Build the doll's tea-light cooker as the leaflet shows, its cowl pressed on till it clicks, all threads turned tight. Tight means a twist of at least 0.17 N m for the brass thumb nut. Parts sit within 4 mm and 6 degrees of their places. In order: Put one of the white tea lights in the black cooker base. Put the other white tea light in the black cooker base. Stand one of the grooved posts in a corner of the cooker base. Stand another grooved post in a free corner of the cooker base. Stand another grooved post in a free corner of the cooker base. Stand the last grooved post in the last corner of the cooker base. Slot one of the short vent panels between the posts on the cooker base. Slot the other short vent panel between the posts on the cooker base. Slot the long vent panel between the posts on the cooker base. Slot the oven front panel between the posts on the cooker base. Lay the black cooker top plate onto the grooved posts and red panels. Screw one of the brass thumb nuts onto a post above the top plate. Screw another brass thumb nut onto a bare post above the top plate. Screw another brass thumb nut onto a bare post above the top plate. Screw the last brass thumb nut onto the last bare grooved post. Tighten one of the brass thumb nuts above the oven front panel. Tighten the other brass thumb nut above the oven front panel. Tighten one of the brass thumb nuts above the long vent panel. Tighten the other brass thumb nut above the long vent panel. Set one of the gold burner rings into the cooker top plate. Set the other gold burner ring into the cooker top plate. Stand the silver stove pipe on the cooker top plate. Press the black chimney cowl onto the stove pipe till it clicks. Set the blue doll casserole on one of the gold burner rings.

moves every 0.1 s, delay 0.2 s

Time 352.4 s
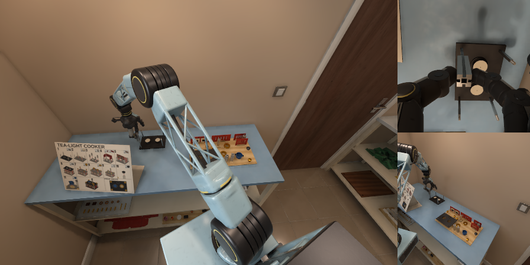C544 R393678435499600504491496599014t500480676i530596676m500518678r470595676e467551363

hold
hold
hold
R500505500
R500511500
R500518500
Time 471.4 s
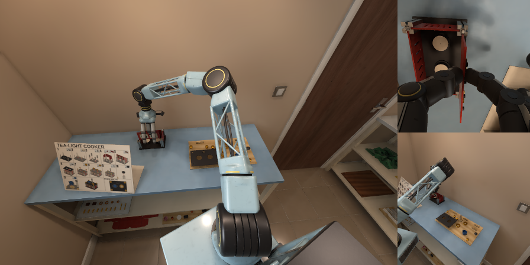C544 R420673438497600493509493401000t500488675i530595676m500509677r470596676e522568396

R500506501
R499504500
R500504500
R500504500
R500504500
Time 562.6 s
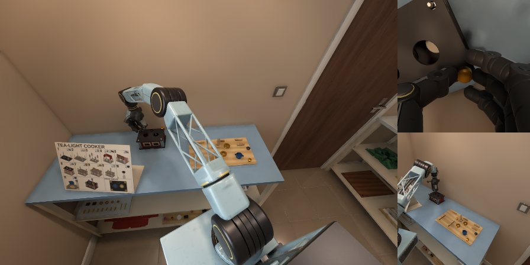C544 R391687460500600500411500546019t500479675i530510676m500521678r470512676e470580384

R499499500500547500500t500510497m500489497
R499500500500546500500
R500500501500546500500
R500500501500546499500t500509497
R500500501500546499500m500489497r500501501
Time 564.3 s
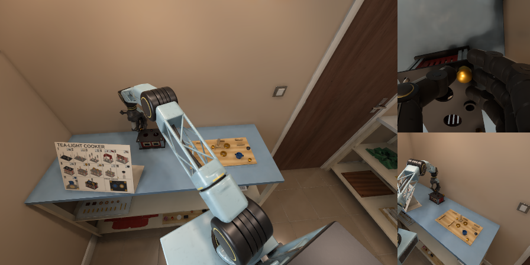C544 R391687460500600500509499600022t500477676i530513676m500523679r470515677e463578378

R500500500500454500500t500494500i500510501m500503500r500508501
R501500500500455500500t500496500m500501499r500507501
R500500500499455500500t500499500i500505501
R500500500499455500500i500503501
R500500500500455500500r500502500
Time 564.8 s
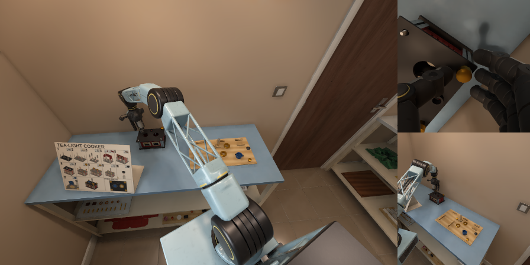C544 R391687460500600501434500575031t500472676i530522677m500526679r470523678e468579382

R500500500500455500500i500501500
R500499499500454500500
R500500500500454500500
R501500500500455500500
R501500500499455500500
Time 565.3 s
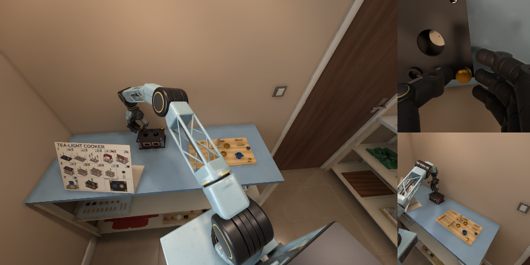C544 R390687460500600500400500502030t500472676i530525678m500526678r470525678e472581386

R500501500499455500500
R500501500500455500500e509507508
R500500500500455500500
R500499500500454500500
R500500500500454500500
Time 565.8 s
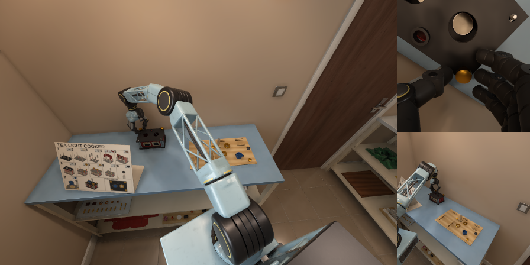C544 R391687460500600500430500429030t500472676i530525678m500526678r470526678e476584389

R500500499500455500500
R500500499499455500500
R500500500499455500500
R500500501500462500500
R500500500500478500500
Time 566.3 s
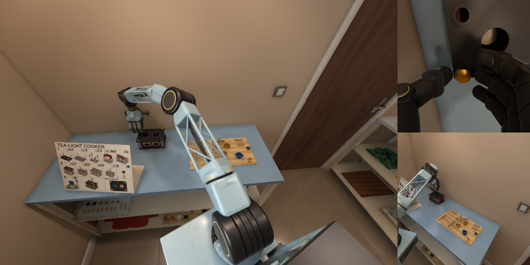C544 R391687460500600500505500400030t500472676i530525678m500526678r470526678e479587392

hold
hold
hold
R500499500t500503500i500497500m500497500r500498500
Rt500505500i500495500m500495500r500496500
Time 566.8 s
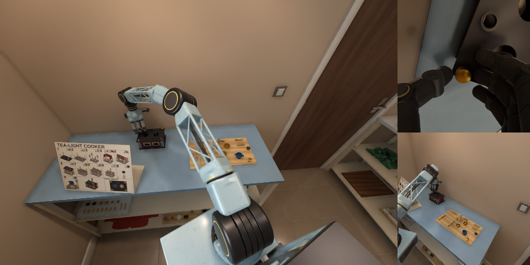C544 R391687460500600500539500408030t500472676i530525678m500526678r470526678e480588393

Rt500505500i500495500
Rt500505500i500495500m500495500r500496500
Rt500501500i500496500m500495500r500496500
R500500500500503500500m500500499r500496500
R500500500500518500500t500504499m500498499r500500499e501499499
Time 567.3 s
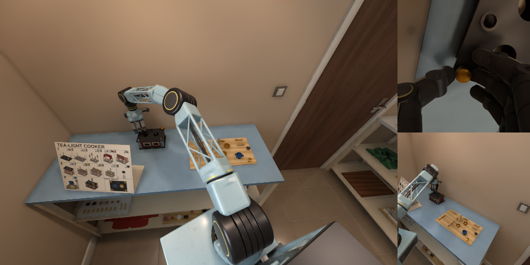C544 R391687460500600500539500408021t500477676i530519678m500521678r470521678e480588393

R500500500500534500500t500510496i500497498m500496498r500498499
R501500500501543500500t500515495i500495498m500492498r500496499
R501499499501544500500t500515495i500495498r500495499
R501499499500544500500t500514495i500496499m500491498
R501499499500544500500m500490497
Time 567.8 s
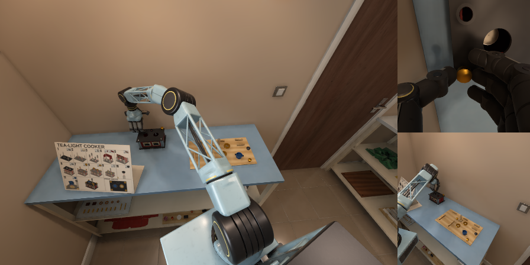C544 R390687460500600500500500400019t500478676i530515677m500521678r470518677e479587392

R500499498500545500500i500498500m500489497r500498500
R500499498500545500500e495495495
R500499498500546500500
R500499498500546500500t500512496
R499499498500546500500t500511496i500501500m500489497r500501500
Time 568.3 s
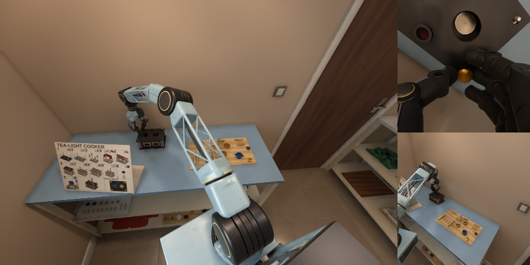C544 R391687460500600500428500431019t500480676i530511676m500521678r470513676e476584389

R499499498500546500500t500509497m500490497r500502500
R499499499500546500500i500502500
R499499499500546499500t500509497m500491497
R499499499500547499500
R499499499501547500500e492495494
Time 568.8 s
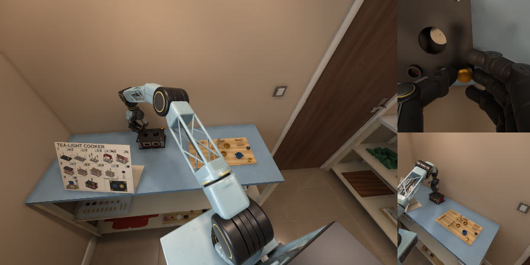C544 R391687460500600500401500515019t500479676i530512676m500521678r470515676e472581386

R499499499501546500500
R499499499500546500500t500511496i500499500m500490497
R499499500500546500500r500499500
R499499500500546500500
R499499500500546500500
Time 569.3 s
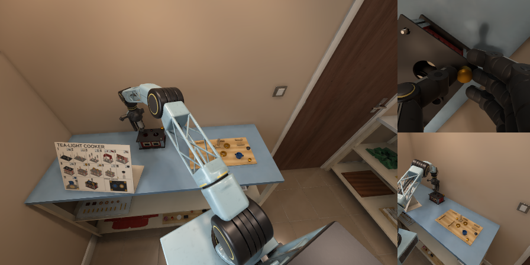C544 R391687460500600500445500583019t500479676i530512676m500521678r470515676e468579382

R499499500501546500500t500510496
R499499501501546500500
R499499501500533500500r500501500
R500499501500515500500t500509496i500501500m500490497
Rt500509497
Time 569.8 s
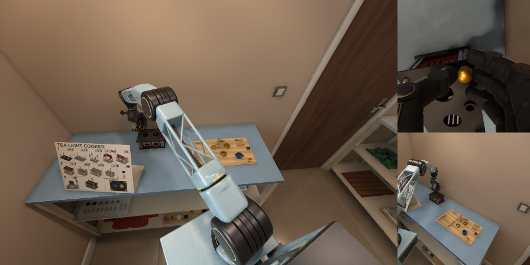C544 R391687460500600500516500599019t500480676i530512676m500522678r470514676e462578378

hold
Ri500499500m500491497
Rt500504499i500499500m500496499
Rt500500499i500499500m500501500
Rt500499500i500501500r500501500
Ri500502500m500501500
R500497500t500499500i500503500m500501500r500502500
R500494500t500499500i500503500m500502500r500503500
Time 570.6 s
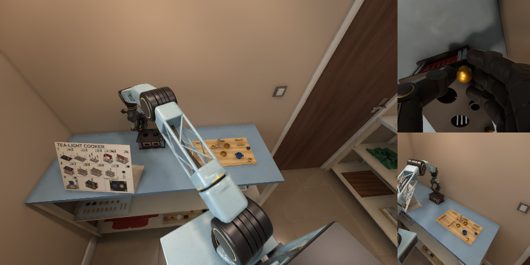C544 R391687460500600500529500596022t500477676i530512676m500523679r470515676e462578378

R500489500t500495500i500508501m500505500r500506501
R500485500t500494499i500510501r500508501
R500484500i500509501m500502499r500507501
R500487500t500498500i500506501r500505501
R500492500
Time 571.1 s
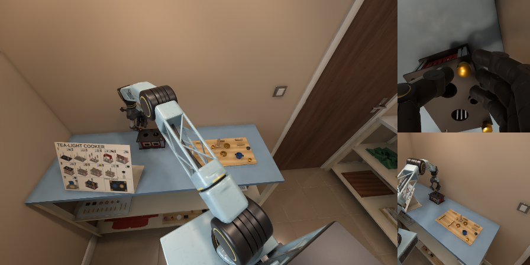C544 R391682460500600500529500596032t500473676i530521677m500527679r470522677e462576377

Ri500502501
Rr500501500
hold
R501500500i500501500r500501500
R506500498500499500500t500499500r500501500e507494502
R514500497500498500500
